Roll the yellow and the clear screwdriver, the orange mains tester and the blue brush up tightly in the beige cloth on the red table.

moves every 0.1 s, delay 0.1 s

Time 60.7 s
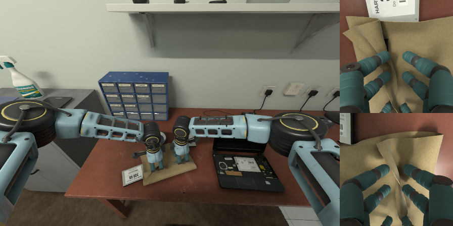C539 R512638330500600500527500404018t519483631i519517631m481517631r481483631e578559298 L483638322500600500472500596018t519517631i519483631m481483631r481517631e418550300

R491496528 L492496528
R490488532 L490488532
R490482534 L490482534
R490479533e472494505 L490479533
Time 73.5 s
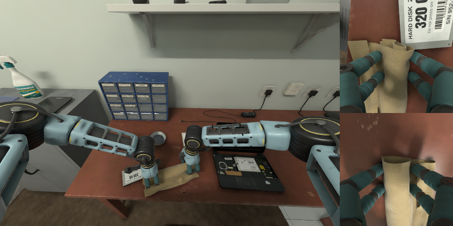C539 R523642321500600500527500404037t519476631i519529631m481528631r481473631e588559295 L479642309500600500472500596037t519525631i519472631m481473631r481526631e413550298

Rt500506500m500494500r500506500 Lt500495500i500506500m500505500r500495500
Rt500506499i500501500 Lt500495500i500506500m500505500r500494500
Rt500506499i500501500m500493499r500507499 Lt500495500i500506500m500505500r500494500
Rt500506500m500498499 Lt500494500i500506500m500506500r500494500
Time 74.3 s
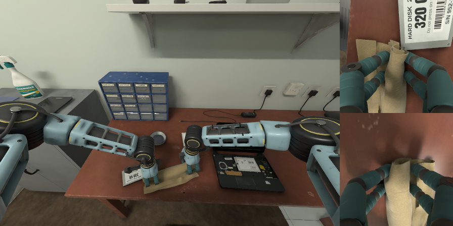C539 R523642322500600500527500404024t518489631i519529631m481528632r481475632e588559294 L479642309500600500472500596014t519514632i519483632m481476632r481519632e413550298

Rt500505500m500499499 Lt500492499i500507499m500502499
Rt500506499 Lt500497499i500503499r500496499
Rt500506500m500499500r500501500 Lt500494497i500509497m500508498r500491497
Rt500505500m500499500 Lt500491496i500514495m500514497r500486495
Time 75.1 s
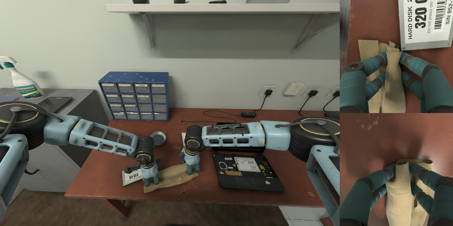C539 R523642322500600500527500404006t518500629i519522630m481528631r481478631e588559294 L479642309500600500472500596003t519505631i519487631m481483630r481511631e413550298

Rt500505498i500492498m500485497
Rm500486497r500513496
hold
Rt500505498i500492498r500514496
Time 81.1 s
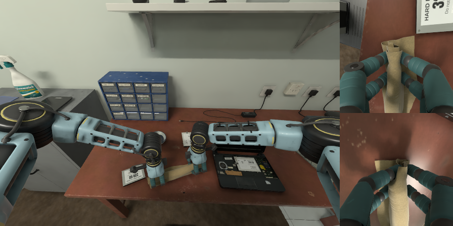C539 R530639318504599488527488404001t519503629i519520630m481519630r481486629e592558293 L485639305503599488473512595002t519505630i519487631m481485629r481509630e416551299

R497502508477500493500e461513515 L497503508477500493500
R497502508477500493500t500505498e458516513 L497503508477500493500
R498502508478500494500e458517510 L497503508477501493500
R498503506480500494500r500508498 L498503507479500494500
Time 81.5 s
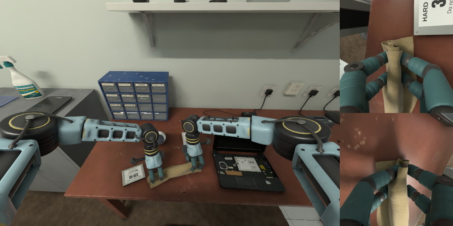C539 R529640320511592462525460412001t519503629i519520630m481519630r481486629e580562298 L485640307511592462475540588002t519505630i519487631m481485629r481509630e415559299

R498502504487500496500i500490497 L498502504486500496500
Ri500489497m500491497 L500501501493500498500
R500500500498500499500r500509497
hold
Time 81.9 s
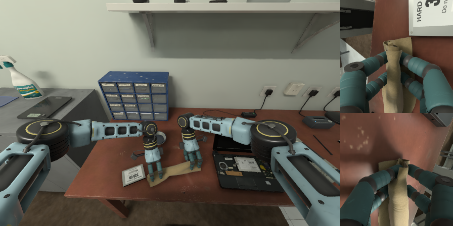C539 R529640322516582445522443421001t519503629i519520630m481519630r481487630e569567299 L484640309515582445477557579002t519505630i519487631m481485629r481509630e418565299

hold
hold
R500500500502501501500t500502498i500491497m500492498r500506497 L499500500502500500500t500496498i500512495m500505499r500493497
R500500500504501502500t500487502i500499499m500500501r500497500 L499500500504500501500t500508501i500501498m500497501r500504500
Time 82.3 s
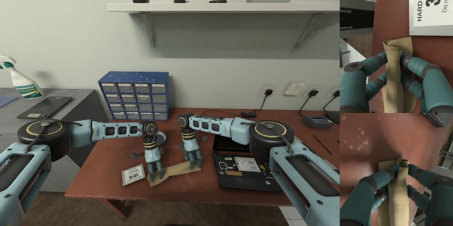C539 R529640322516582445522443421001t519503629i519520630m481519630r481487630e568567300 L484640309515582445478557579002t519505630i519487631m481485629r481509630e418565299

R500499500506500502500t500474502i500508500m500509501r500486501 L499499501506500501500t500521501i500487499m500488501r500517501
R500499501506500502500t500472502i500512501m500512501r500483502 L500499501507500502500t500524501i500482500m500485502r500521501
R499499501506500502500t500478500r500485501 L500499501507500502500t500518500i500483501m500487501r500518501
R499499501506500502500i500506501r500487501 L499500502506500502500t500512500i500491500
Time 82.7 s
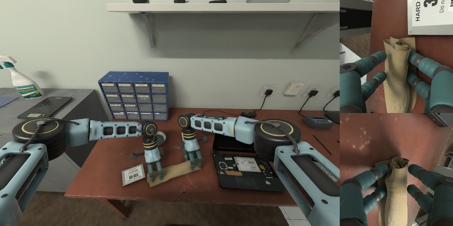C539 R528640323514585450523448418033t519478631i519527630m481527631r481477630e571566300 L484640310514586450477552582032t519523631i519475631m481474631r481523631e417563299

R500501502506500502500t500491500r500489501 L499501502506500502500t500510500i500496500r500509500
R500501502506500502500t500493500r500490500 L499501503506500502500t500509500r500509500
R500501502506500502500t500493500 L499501502506500502500t500508501
R500501502507500502500t500494501r500491501 L499501502506500502500r500507500
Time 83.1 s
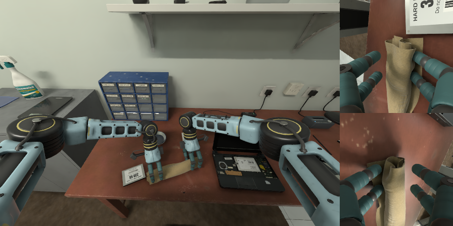C539 R528639324512589456524455414045t519470630i519531631m481531631r481470630e574564299 L484639311512589457476545586046t519531630i519469631m481469631r481531631e416561300

R499501502507500502500 L499501502506500502500r500505501
R499499501506500502500t500498501i500498500m500499500r500497501 L499499502506500501500t500502501i500501500m500501500r500502501
R500490501504500501500t500505500i500493499m500493499r500507500 L499491501504500501500t500496500i500507499m500507499r500493500
R500479500t500509499i500488498m500488498r500513498e506486499 L499481500t500491499i500512498m500512498r500486498
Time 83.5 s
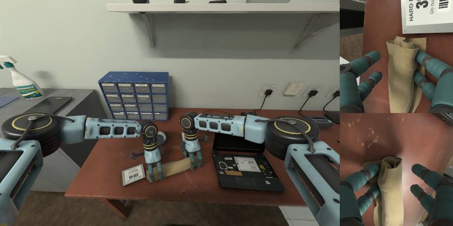C539 R528639324510592463525462411048t519466631i519530631m481531631r481466631e577563298 L484639312511592463475539589049t519534631i519470631m481469631r481534631e416559299

R503469498502500500500t500510498i500487497m500487497r500516497e510480498 L498472497t500489498i500513497m500513497r500484497
R507463494503500501500t500498500i500506501m500506501r500498500e517476494 L496468493502500501500t500501500i500494501m500495501r500502500
R515459489509500503500m500510502e534471486 L489465485506500502500
R523456483515500504500 L482464478511500503500m500490502
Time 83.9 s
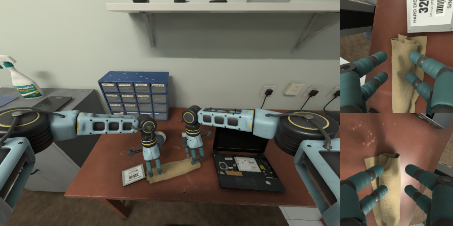C539 R529628324510594467525465410035t519472630i519524630m481524630r481475630e581557297 L483630311510593465474536590035t519527630i519476630m481476630r481524630e413554298

R530455478519500505500 L476464471515500504500
R532455476521500506500i500502500 L472464467516500505500
R531459478519500506500 L471465465517500505500
R526465482517500505500 L471466465516500505500
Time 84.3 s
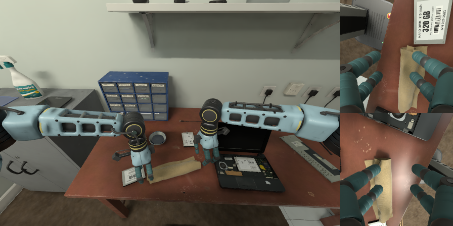C539 R540612317503600491527490404046t519469631i519531631m481531631r481470631e603546284 L473616301505599484473517595046t519531631i519469631m481469631r481530631e400543288

R517477488 L473469469515500505500
R509489494505500501500 L476475474512500505500
L484484483
L492493491503500502500
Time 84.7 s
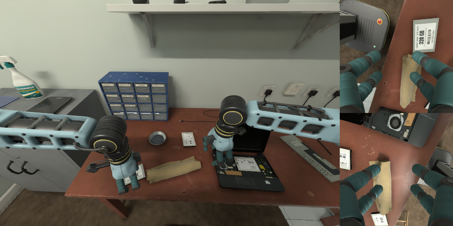C539 R544606315500600500527500404046t519469631i519531631m481531631r481470631e610545277 L466607293501600499472502596046t519531631i519469631m481469631r481530631e392539281

hold
R500501499
hold
hold
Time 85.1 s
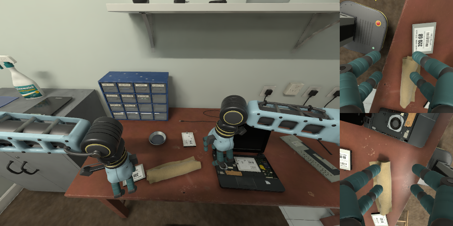C539 R544606315500600500527500404046t519469631i519531631m481531631r481470631e610545276 L465606292500600500472500596046t519531631i519469631m481469631r481530631e391538278

hold
R494510502501500500500t500494500i500506500m500506500r500494500 L507510507501500500500t500506500i500494500m500494500r500507500e510497509
R487521505t500492500i500508500m500508500r500491500 L515521514t500508500i500492500m500492500r500509500
R479534509502500501500e481505520 L525532523502500501500
R473542512503500501500 L531539528502500501500
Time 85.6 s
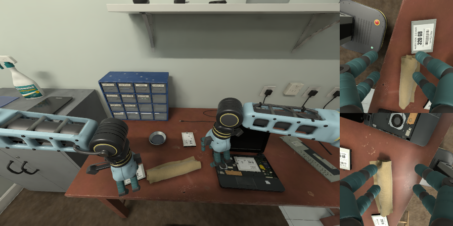C539 R542610316500600501527500404057t519463631i519536631m481536631r481464631e609546278 L468610295500600501472499596057t519537631i519464631m481464631r481536631e393537281

R470546514 L534543531503501501500
R470547513503500501500 L534544531503501500500
R474546510503500501500 L531544528504500500500
R480543507503500502500 L526543524
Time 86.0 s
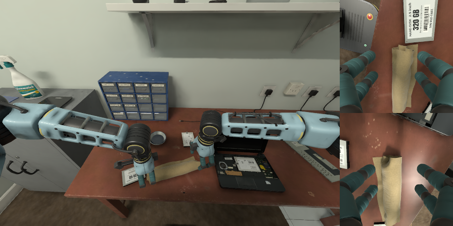C539 R531626321500600503527503404061t519461631i519539631m481539631r481461631e598551288 L480625306498600503473497596061t519539631i519461631m481462631r481539631e410543295

R488539503 L518541515
R495534501 L510538508
R498528500 L504533502e510513506
R500523499501500500500 L501526500
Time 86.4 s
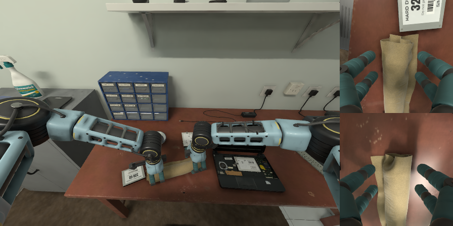C539 R528637322499600505527505404061t519461631i519539631m481539631r481461631e595556291 L484636310498600504472495596061t519539631i519461631m481462631r481539631e416548299

R499515499 L499517499
hold
hold
Rt500505500i500495500m500495500r500505500 Lt500495500i500505500m500505500r500495500
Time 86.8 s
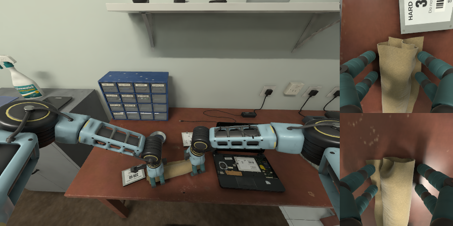C539 R528642322499600505527505404061t519461631i519539631m481539631r481461631e594559291 L484642310498600505472495596061t519539631i519461631m481462631r481539631e418551300

hold
Rt500505500i500495500r500505500 Lt500495500i500505500m500505500r500495500
Rt500505500i500495500m500495500r500505500 Lt500495500i500505500m500505500r500495500
Rt500505500i500495500m500495500r500505500 Lt500495500i500505500m500505500r500495500
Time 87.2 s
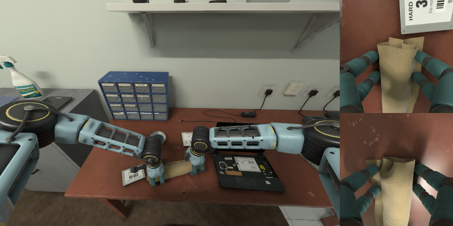C539 R528642322499600505527505404051t519466631i519534631m481534631r481465631e594559291 L484642310499600505472495596051t519533631i519466631m481466631r481534631e418551300

Rt500505500i500495500m500495500r500505500 Lt500495500i500505500m500505500r500495500
Rt500505500i500495500m500495500r500505500 Lt500495500i500505500m500505500r500495500
Rt500505500i500495500m500495500r500505500 Lt500495500i500505500m500505500r500495500
Rt500505500i500495500m500494500r500505500 Lt500495500i500505500m500505500r500495500
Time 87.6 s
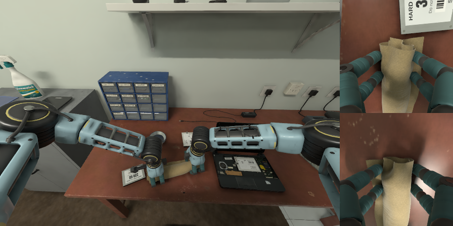C539 R528642322499600505527505404040t519473631i519528631m481529631r481471631e594559291 L484642310499600505472495596040t519527631i519471631m481472631r481529631e418551300

Rt500505500i500494500m500494500r500505500 Lt500495500i500506500m500506500r500495500
Rt500505500i500494500m500494500r500505500 Lt500495500i500506500m500506500r500495500
Rt500505500i500494500m500494500r500505500 Lt500495500i500506500m500506500r500496500
Rt500505500i500494500m500493499r500505500 Lt500495500i500506500m500506500r500496500
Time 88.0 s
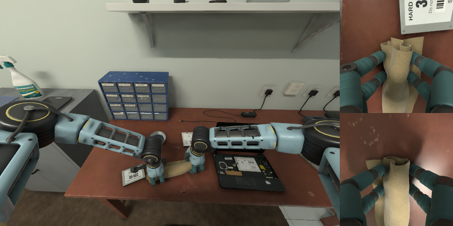C539 R528642322499600505527505404025t519480631i519521631m481524632r481475631e594559291 L484642310499600505472495596025t519520631i519479631m481478631r481523631e418551300

Rt500505500i500494500m500493499r500506500 Lt500495500i500506500m500506500r500495500
Rt500505500i500494500m500493499 Lt500495500i500506500m500506500
Rt500505500i500494500m500493499r500507499 Lt500495500i500506500m500507500r500495500
Rt500505500i500494500m500498499r500502499 Lt500495500i500506500m500507499r500494500
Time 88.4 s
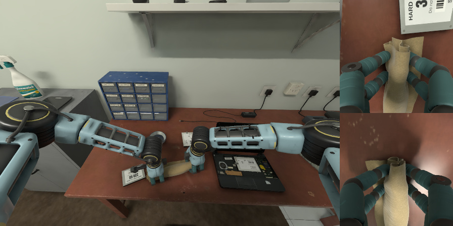C539 R528642322499600505527505404015t519485631i519516631m481521632r481475632e594559291 L484642310499600505472495596015t519515631i519484631m481482632r481522631e418551300

Rt500505500i500494500r500502499 Lt500495500i500506500m500503499
R500501499t500506500i500494500 Lt500494500i500506500r500498499
Rt500506499i500493499 Lt500494500i500507500
Rt500507499i500493499 L500502499t500493499i500507499
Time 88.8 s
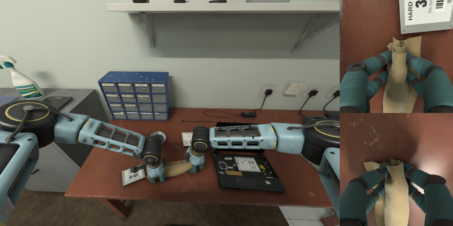C539 R528642322499600505527505404005t519490632i519511632m481521631r481475632e594559291 L484641310499600505472495596006t519511632i519489633m481482632r481521632e418551300

Rt500502500i500492499m500499500 Lt500498499i500509499
Rt500503499i500494498m500496499r500504499 Lt500495498i500507497m500506498r500495499
Rt500507497i500489495m500491498r500510498 Lt500491496i500512494m500511496r500490497
Rt500511495i500484492m500485496r500516496 Lt500488495i500516492m500516494r500485495
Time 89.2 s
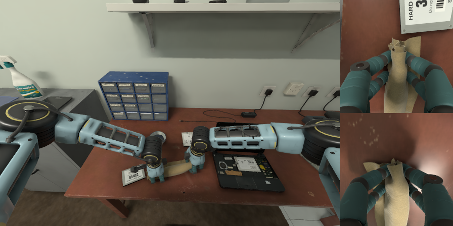C539 R528642322499600505527505404003t519490632i519509633m481521631r481475632e594559291 L484641310499600505472495596004t519511632i519491633m481483632r481521631e418551300

Rt500511495i500484492m500485495r500516495 Lt500487495i500517492r500484495
Rt500511495r500514495 Lt500488495
Ri500483492
Rr500512496
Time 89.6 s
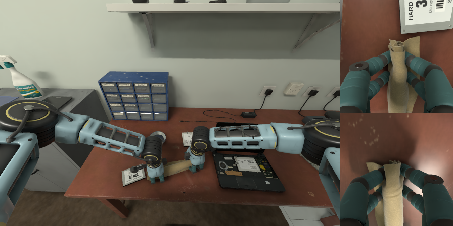C539 R528641322499600505527505404001t519491631i519509632m481511629r481481630e594559291 L484641310499600505472495596002t519510632i519491632m481484631r481520631e418551300

hold
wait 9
R501497502494500498500 L500498501494500498500
R501493504487500496500e486496508 L501493502487500496500
R500491507481499494500e478497512 L501492504481500494500
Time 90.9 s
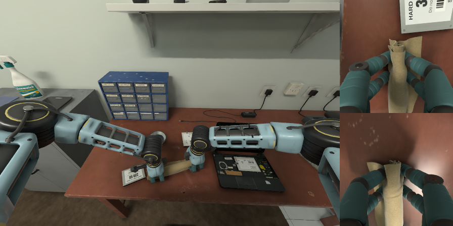C539 R528641322500600502526502404001t519491631i519509632m481511629r481481630e594559292 L484641310499600502473498596002t519509632i519491632m481484631r481519631e418551300

R499492508478499494500e470501515 L500493506478500493500
R498495509477499494500 L498496507477500493500t500490496i500515493m500512496r500489496
R497496509477500494500 L497497508477500493500t500492497i500512495m500508497r500493498
R497498509477500493500 L497499509477500493500t500491497i500513494m500509497r500493498
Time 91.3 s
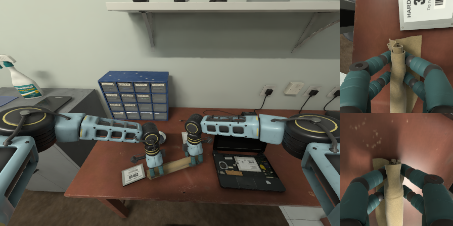C539 R528638325507597477526476407001t519492631i519509632m481511629r481483630e585558296 L485638312506597477473524593002t519509632i519491632m481487631r481516630e416554299

R497500509477500493500 L497500510477500493500t500490496i500515493m500510496r500492497
R497502509478500493500 L497502510478500494500t500489495i500516492m500511495r500490496
R497502508481500494500 L497502508480500494500t500489495i500517492m500512495r500489496
R498501505487500496500 L498502505486500496500
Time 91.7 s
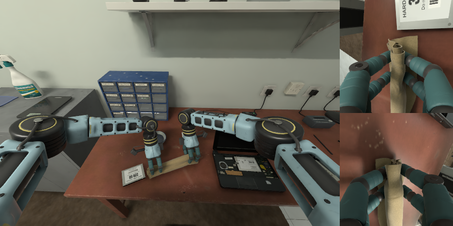C539 R528638327514587452523450417001t519492631i519509632m481511629r481483630e571564300 L484637315513587453476549584002t519508632i519490633m481488630r481516630e417561299

hold
hold
R501500499500500500500
hold
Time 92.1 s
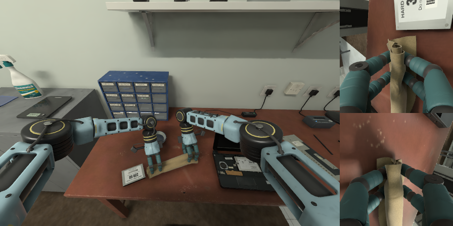C539 R527637328516582445522443421001t519492631i519509632m481511629r481483630e562568300 L484638315516582445478557579002t519508631i519490633m481488630r481516630e420565300

hold
R500501499
hold
hold
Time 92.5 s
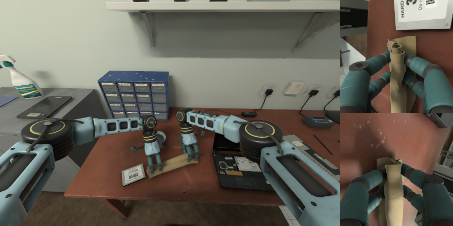C539 R527638328516582445522443421001t519492631i519509632m481511629r481483630e562568300 L484638316516582445477557579002t519508631i519490633m481488630r481516630e420565300

hold
hold
hold
hold
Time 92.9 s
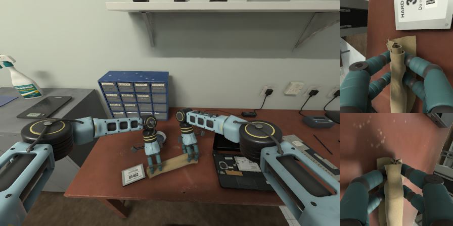C539 R527638328516582445522443421001t519492631i519509632m481511629r481484630e562568300 L484638316516582445477557579002t519508631i519490633m481489630r481515630e420565300

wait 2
R500500500503500501500t500509496i500485492m500496498r500508497 L500500500503500501500t500491496i500516493m500509497r500491497
R500500501506500502500t500502498i500494496m500501500r500504499 L500500501506500502500t500498498i500507496m500502499r500496499
R500499501509500503500t500492500i500505498m500506502r500499501 L500500501509500502500t500507500i500495498m500495501r500502501
R500499501510500503500t500489500i500510499m500508502r500497501 L499500501509500503500t500511500i500490499m500492501r500504501
R500499501510500503500t500489500i500511499m500507502r500496501e515487500 L499500501509500503500t500511500i500489499m500491501r500505501
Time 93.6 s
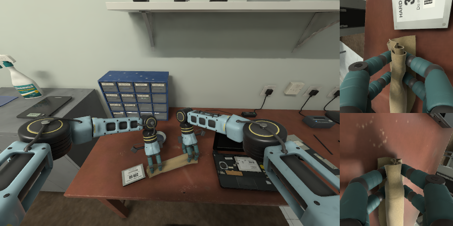C539 R527638329515585449523447418004t519490631i519510631m481513629r481483630e565567300 L483638316515585449477553582004t519511631i519490632m481488630r481515630e419563300

R499500501509500503500t500494500i500507500m500504501r500497501 L499500501509500503500t500506500i500493500m500495501
R500500502509500503500t500498501 L500499502510500502500t500501500r500502500
R499500502509500503500t500494500i500507500m500507500r500493500 L500500501510500502500t500505500i500494500m500494500r500506500
R500500502510500503500t500492500i500509500m500509500r500492500 L499499502510500503500t500508500i500491500m500491500r500509500
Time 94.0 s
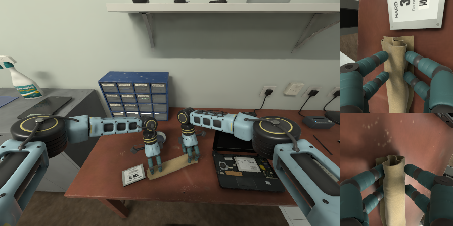C539 R527638330512591460525458413024t519480631i519520631m481520631r481479631e571563300 L483638317512591460475542587024t519520631i519480631m481480631r481520631e417560299

R499499503510500503500 L499499503510500503500
R499498504510500503500m500504500 L499499504510500503500
R499498504510500503500 L499499504510500503500
R498499504510500503500 L498498504510500503500
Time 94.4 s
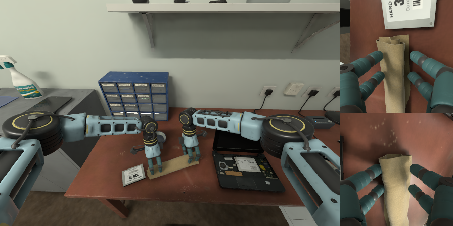C539 R526638331509595469526468409039t519472631i519528631m481528631r481472631e575561299 L483638319509595470474532591039t519528631i519472631m481472631r481528631e416558299

R498497504510500503500t500497500i500503500m500503500r500497500 L498497504510500503500t500503500i500497500m500497500r500503500
R499489502 L499490502
R501479499504500502500 L500481500504500501500
R503470495502500501500 L499473496502500501500
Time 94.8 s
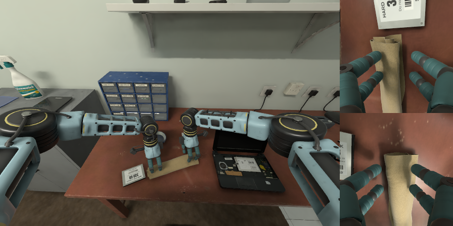C539 R526637333506598480527479406044t519470631i519530631m481530631r481470631e579559298 L482637320506598480473521594044t519530631i519470631m481470631r481530631e416555299

R506464492503500501500e516479494 L496469491502500501500
R512460485505500501500e528474487 L490466483503500501500
R519456478508501502500e537472481 L484465476505500502500
R524455473509500503500e544474474 L480464469507500502500
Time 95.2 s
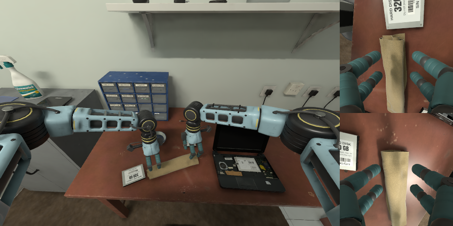C539 R527625331505599484527483405045t519469631i519531631m481530631r481469631e584553296 L481627318505598483473518595045t519531631i519469631m481469631r481531631e412549297

R526455471510500503500e545476469 L477465465508500503500
R525459473509500503500 L476465464508500503500
R521466476508500502500 L476466464508501503500e473478472
R514478484 L478470467507501503500
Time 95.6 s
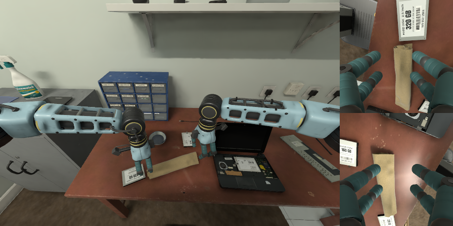C539 R535610323501600496527496404045t519469631i519531631m481531631r481469631e599544286 L474615308503600492472508596045t519531631i519469631m481469631r481531631e402541290

L481475472506500503500
R502497497500500500500 L487484482
L493492491501500501500
hold
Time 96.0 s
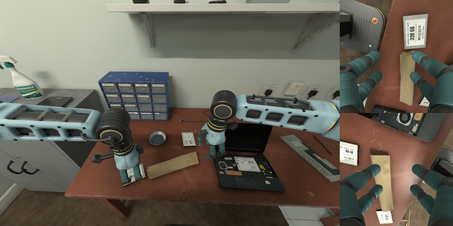C539 R539605320500600500527500404045t519469631i519531631m481531631r481469631e605543282 L467605300500600501472500596045t519531631i519469631m481469631r481531631e394536282

hold
hold
hold
R500501499
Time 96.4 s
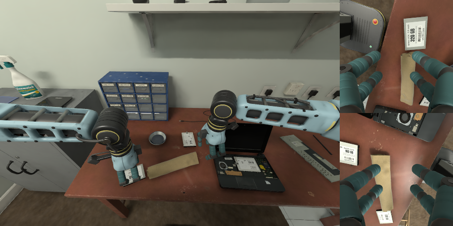C539 R539605319500600500527500404045t519469631i519531631m481531631r481469631e605543281 L467605299500600500473500596045t519531631i519469631m481469631r481531631e393536281

hold
hold
L500501499
hold
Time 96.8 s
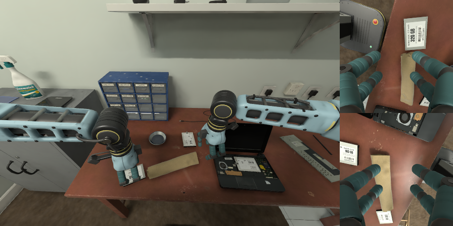C539 R539605319500600500527500404045t519469631i519531631m481531631r481469631e605543281 L467605299500600500473500596045t519531631i519469631m481469631r481531631e394536281

hold
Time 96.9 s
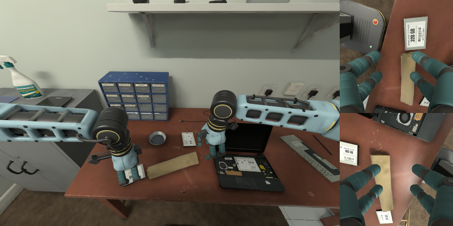C539 R539605319500600500527500404045t519469631i519531631m481531631r481469631e605543281 L467605299500600500473500596045t519531631i519469631m481469631r481531631e394536281

hold
hold
L500501499
done
